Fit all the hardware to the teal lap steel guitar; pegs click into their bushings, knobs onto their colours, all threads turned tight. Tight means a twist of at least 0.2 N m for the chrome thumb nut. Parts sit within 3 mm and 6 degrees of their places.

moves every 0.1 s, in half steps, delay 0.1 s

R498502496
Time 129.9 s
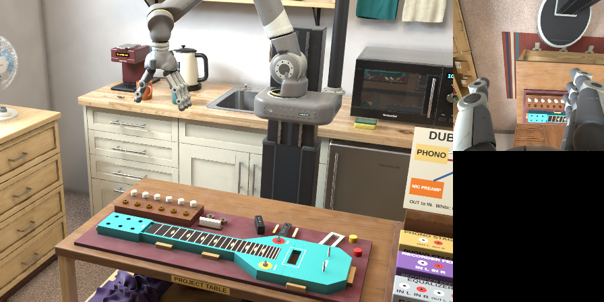C520 R448627714500600500594500466152t500408676i530590678m500590678r470590678e523512752

Ri500503499r500503499
Ri500513494r500513494
Ri500520490r500520490
Ri500528483r500528483
Ri500522485r500522485
Ri500512490r500512491
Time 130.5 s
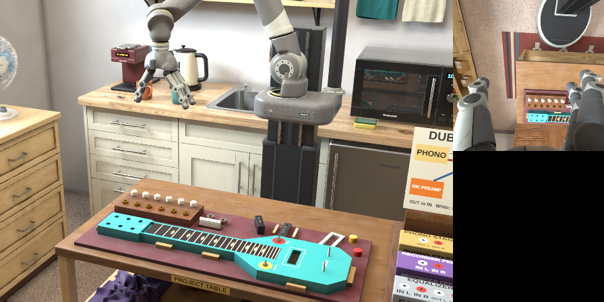C520 R448626714500600500594500466152t500408676i530610669m500590678r470610669e524512752

Ri500506494r500506494
Ri500504496
Rt500501500i500505495m500499500
Rt500509500m500491500
R499500498t500512500m500488500
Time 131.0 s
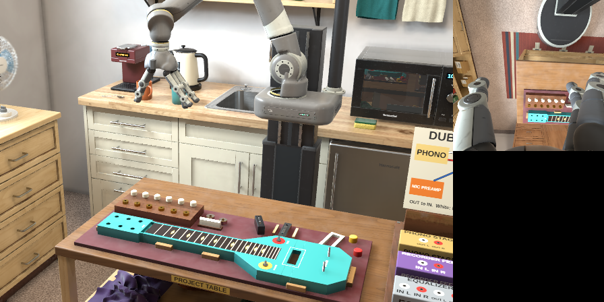C520 R448626714500600500594500466152t500408676i530620661m500589678r470619662e524512752

R499498498t500511500m500489500
Rt500509499m500490499
Rt500508499m500489499
Rt500507499m500489499
Rt500506500m500488500
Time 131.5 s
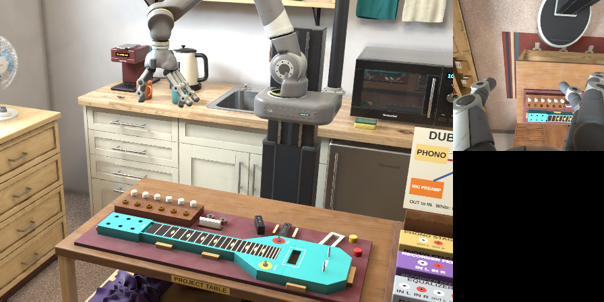C520 R448626714500600500594500466122t500424676i530619662m500570678r470619662e524512752

Rt500507500m500487500
Rt500508500m500487500
R497506495t500509500m500488500
R496506493t500509500m500488497
Rt500509500m500488492
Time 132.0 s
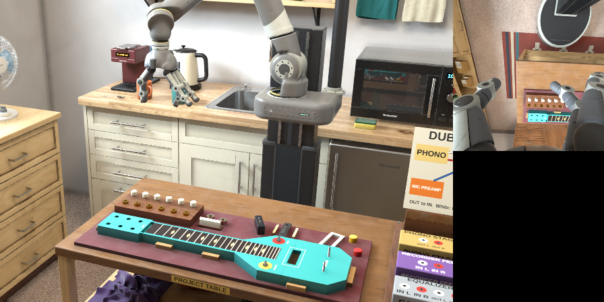C520 R448626714500600500594500466095t500434676i530619662m500552678r470619662e523512752

Rt500509500m500487487
R499502498t500510500m500487486
Rt500510500m500489490
Rt500510499m500490495
Rt500511492m500491498 B507500500
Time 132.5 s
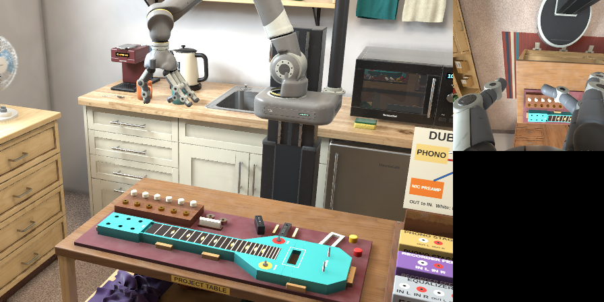C520 R447626714500600500594500466062t500447676i530619662m500531661r470619662e523512752

Rt500512487m500494499 B519500500
Rt500512484m500495500 B526500500
Rt500512488 B520500500
Rt500509493
Rt500507498
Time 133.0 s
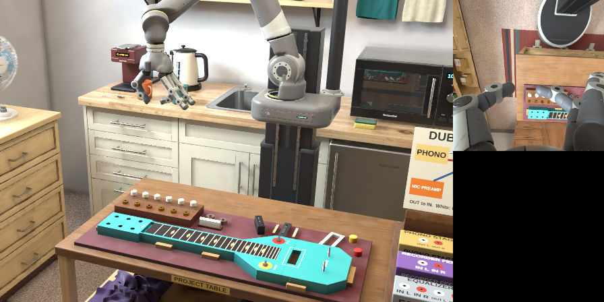C520 R444626704500600500594500466036t500464660i530619662m500523660r470619662e521512744

Rt500505500
Rt500505501
Rt500505501i500505496r500505496
hold
Rt500502500
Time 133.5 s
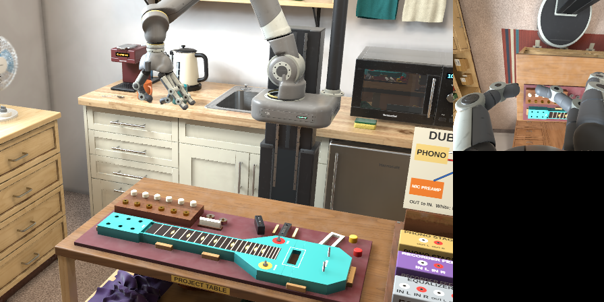C520 R444626706500600500594500466026t500473658i530620661m500523660r470620661e521512744

Ri500504496r500504496
hold
hold
R494516479500504500500i500504496r500504496
R487532457500514500500i500503497
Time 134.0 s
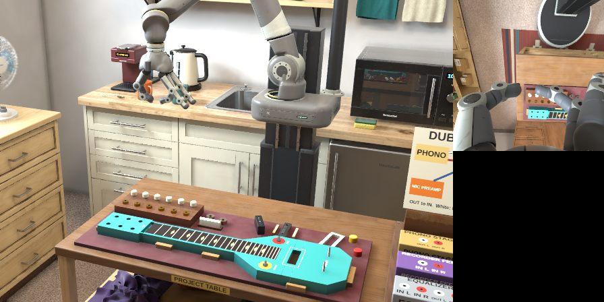C520 R444626705500600500594500465025t500475658i530621660m500523660r470621660e519513744

R481548440500538500500
R476554431500560500500
R477554429500572500500
R478552430500576500500i500503497
R479552432501578502500
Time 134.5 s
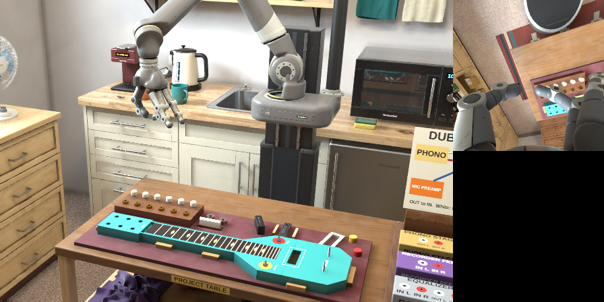C520 R439639689501600500567500426025t500475658i530621661m500523660r470622660e504521735

R478554430501582502500
R477554429498584501500i500503497
R476556427498586501500
R478556426499588503500i500503497e475530455
R476558422499590503500i500503497e477534451
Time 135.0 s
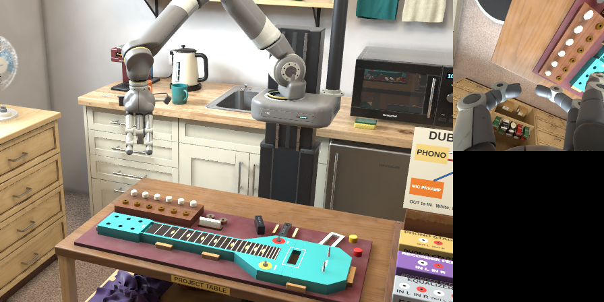C520 R434654670501600501493501400025t500475658i530618662m500523660r470622660e493532718

R473560422498592501500i500506494
R473564417498596501500
R473568417499598503500
R475572421499596503500
R480572438498572501500
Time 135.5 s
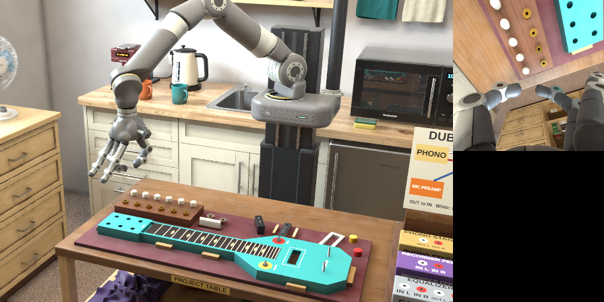C520 R428669651501600501423501436025t500475658i530618662m500523660r470622660e488545701

R484570461498544501500
R490556480499522503500
R495540491
R498522496
R497508499498500501500
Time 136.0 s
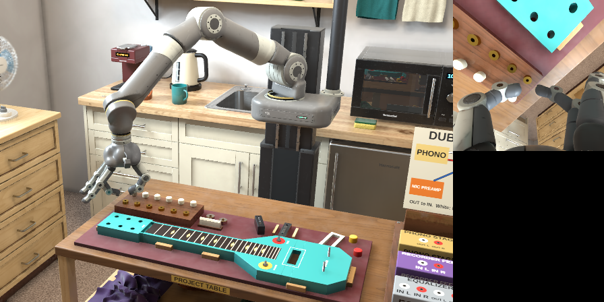C520 R425685641500600501404500471025t500475658i530619662m500523660r470622660e485559690

hold
hold
R498504496
hold
R498506496t500504500m500495500r500503497
R502518495t500505500
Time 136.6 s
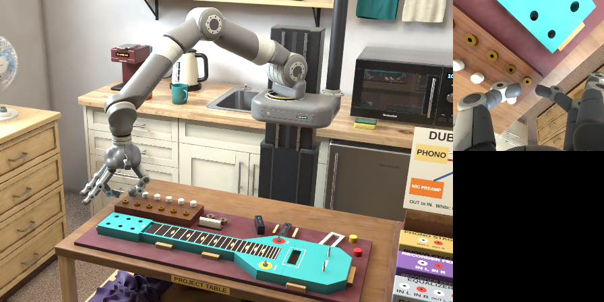C520 R425685641500600500404500471025t500475658i530619662m500523660r470622660e485559690

R503528492m500495500
R501526493t500504500m500495500
R498516496t500503500m500495500
Rt500503500m500495500
Rt500499499m500499499
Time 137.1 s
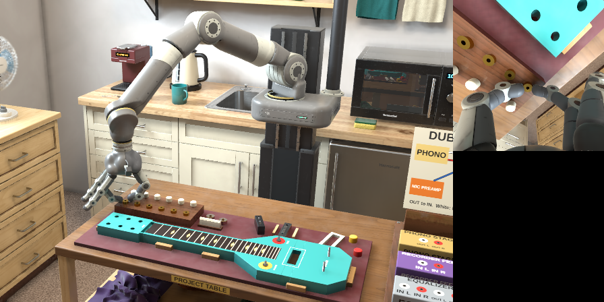C520 R426690640500600500404500471012t500480658i530619662m500515661r470621660e484562689

Rt500501498i500505496m500497498r500503497
Rt500502498i500501499m500495497r500499501
Rt500503498i500498502r500496503
Rt500504498i500494505m500494498r500494505
R499500498i500493505r500493505
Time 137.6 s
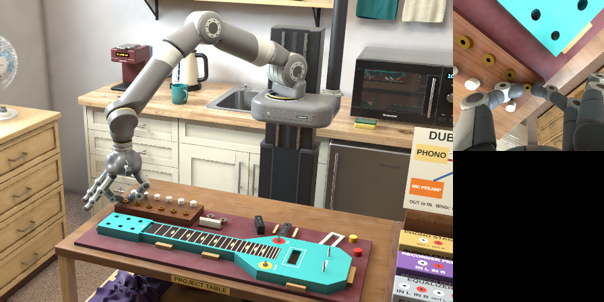C520 R426690641500600500404500471011t500480658i530617664m500514660r470617664e484562689

R499484498i500493505r500492506
R497466495i500495504
R497456477497500508500t500505498i500494504m500494497r500494504
R499460453496500518500i500496503r500497502
R501476428492500529500i500498501
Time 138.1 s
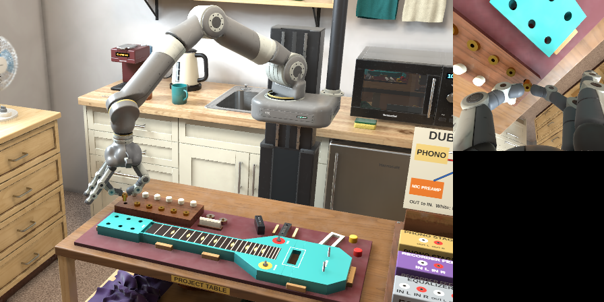C520 R425682638495600498404495471010t500480658i530607671m500514660r470608670e486557689

R499494411490500534500r500498501e552464466
R500508417490500534500
R499518431491500527500
R500524455495500516500t500504498r500497501
R497526477
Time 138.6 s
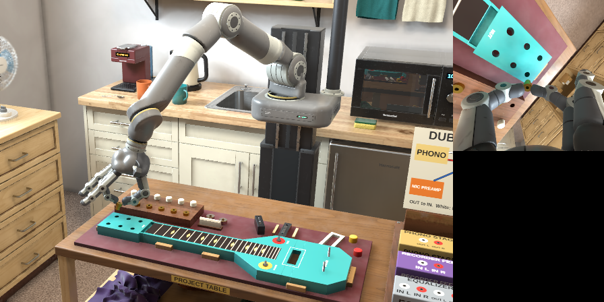C520 R425682617469594490410467473010t500481658i530603674m500514660r470604672e499555675

R496520493499500503500r500496502
R496510497r500495503
R499506498
hold
hold
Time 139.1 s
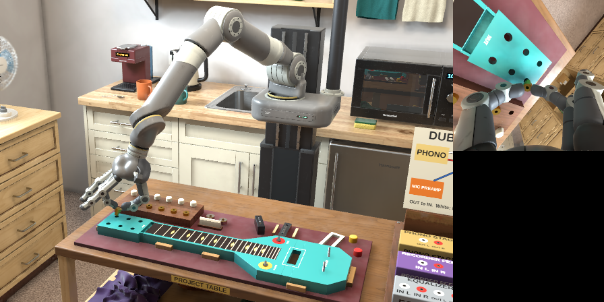C520 R425684617467594490410466473010t500481658i530603674m500514660r470599675e500557674

hold
hold
R498506496504500498500
R497510495508500498500
R497514495510502497500
R500512496
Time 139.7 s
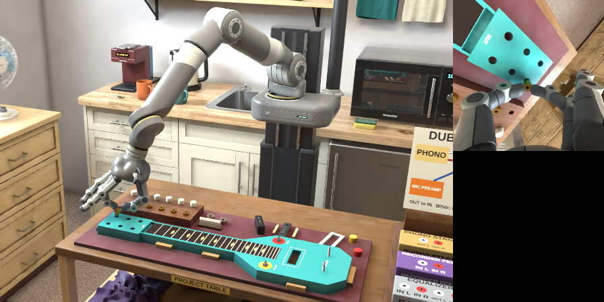C520 R425685617468595492410467472010t500481658i530603674m500514660r470598676e500558673

R498510496504500494500
R494508496505500484500
R491508496508500476500
R488510495509500469500
R487510493510500466500
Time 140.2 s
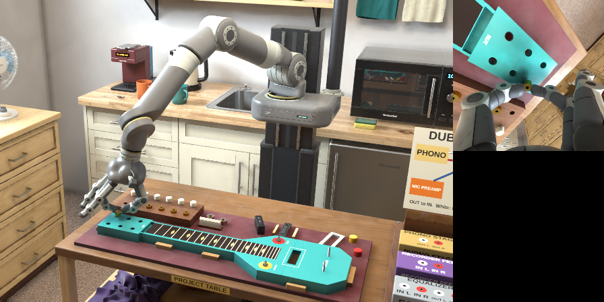C520 R424687616479598498406479471010t500481658i530603674m500514660r470598676e495565673

R487510493509500469500
R490510494506500477500
R493510495
R495508496
hold
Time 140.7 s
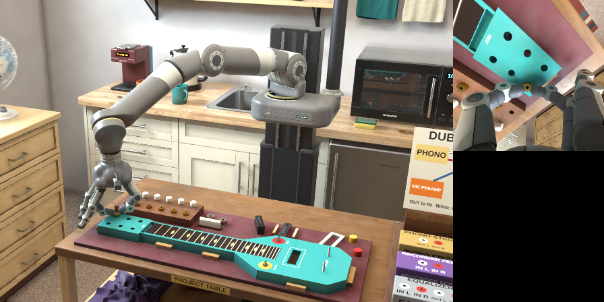C520 R423688616502600505405503470010t500481658i530603674m500514660r470598676e486584674

hold
Rt500502499i500503498m500496498
R497504495t500501500i500501500m500499500
Rt500499500m500501500
R497502495t500497500m500503500
R495492496t500495500m500505500
R497482499t500493500i500505497m500509500r500506497
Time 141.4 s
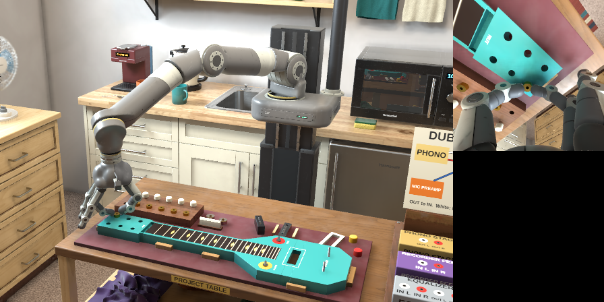C520 R423688616502600505405503470011t500480658i530603673m500515660r470598676e487584674

R506476512498502501500t500496500i500513491m500507500r500515491
R517476529499502503500i500516488r500519487
R526482547497502504500i500513490r500517488
R534494559494504505500i500510492r500512491
R536502562494504505500i500507494r500508493
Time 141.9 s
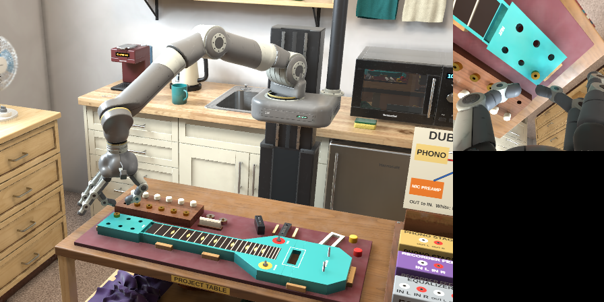C520 R428682624499600502404500472025t500474658i530619662m500523660r470618663e489562681

R535506561496504506500r500504496
R529516548497504504500r500503497
R517524529r500503497e502468530
R506522512r500503497e497484521
R501514502502500499500r500503497e500486513
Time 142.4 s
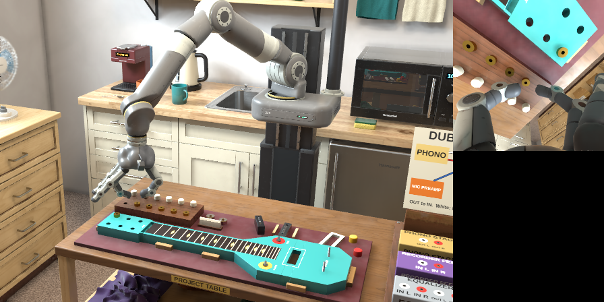C520 R435685637495600498403495475026t500474658i530624657m500523660r470620661e491552687

Rr500503497
Rr500506495
hold
Rr500505496
Rr500503497
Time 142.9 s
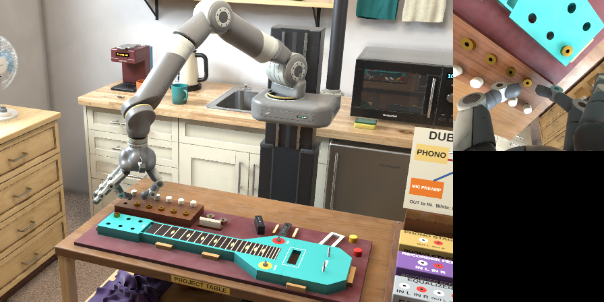C520 R435685637495600499403495475026t500474658i530624657m500523660r470623659e491553687

R498510496t500505500m500495500
R499524498
R499528498t500505500m500495500
R499520498t500504500m500495500
R498510496t500503500m500495500
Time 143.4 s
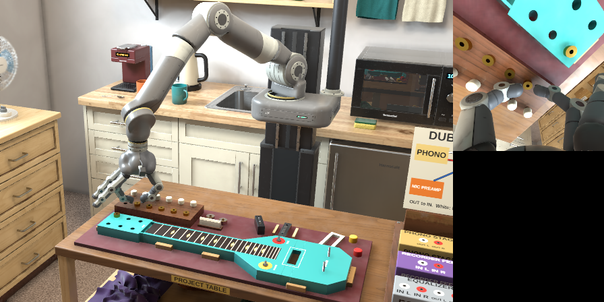C520 R435689637495600499403495475016t500479658i530624657m500518660r470624657e490555686

R498506496t500503500m500495500
Rt500500499m500498500
Rt500501498i500499501m500497498r500499501
Rt500502498i500493506m500495497r500493506
hold
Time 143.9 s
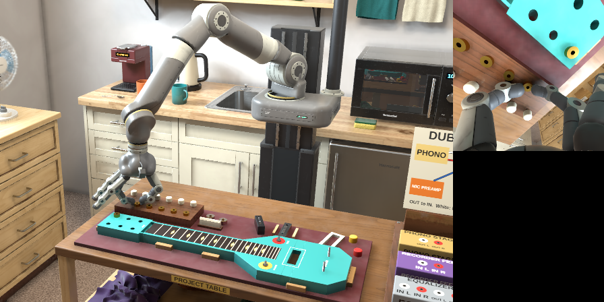C520 R435690637495600499403495475011t500480658i530624657m500515661r470624657e490555686

R499504498t500503499i500492506m500495498r500492506
Ri500492506m500494497r500492506
R499502498i500492506r500492506
R499484498i500492505r500492505
R497466495t500504498i500492505r500492505
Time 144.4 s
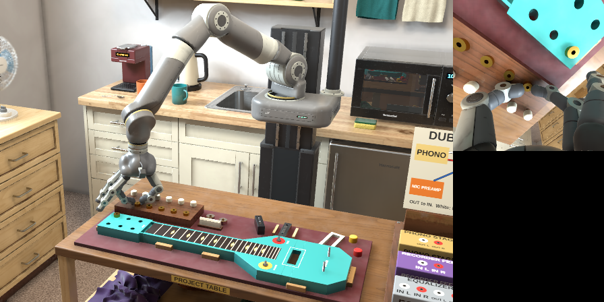C520 R436689637495600499403495475010t500480658i530612667m500514660r470612667e491554686

R489456479498498505500i500492505r500492505
R480460456497498513500i500492505r500492505
R469476430497496520500i500492504r500492505
R462492412493494526500
R459502406490492530500
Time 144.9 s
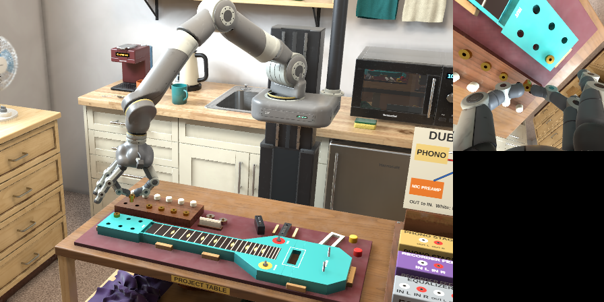C520 R430679626484599496405484473010t500480658i530599674m500514660r470600674e496553680

R461506410490494530500i500496502r500499500
R465512423492496524500
R472518440496496518500
R481524463497496511500r500498501
R490526480498498505500
